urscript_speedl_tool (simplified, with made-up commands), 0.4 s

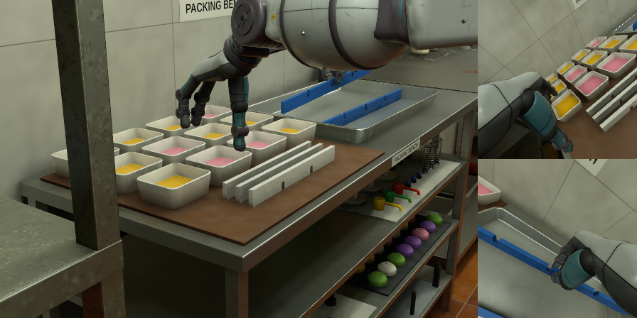R 300 372 1870, 0 100 1, -80 0 61, 5, tips 22 46 153, 30 71 154, 6 72 154. L -45 301 1053, -10 99 9, 68 13 -72, 111, tips 21 8 153, 30 -123 155, 5 -124 154. Base. Camera 479, 0 32 95, 100 0 0

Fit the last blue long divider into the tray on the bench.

right: speedl(in_tool([-0.058, 0.029, 0.003, 0.02, 0.01, 0.00]), a=5)
right: rq_move(255)
right: set_thumb([0.000, 0.000, 0.000])
right: set_index([0.000, 0.000, 0.000])
right: set_middle([0.000, 0.000, 0.000])
left: speedl(in_tool([0.000, 0.000, 0.000, 0.00, 0.00, 0.00]), a=5)
left: rq_move(17)
left: set_thumb([0.000, 0.000, 0.000])
left: set_index([0.000, 0.000, 0.000])
left: set_middle([0.000, 0.000, 0.000])
set_base([0.000, 0.000, 0.000])
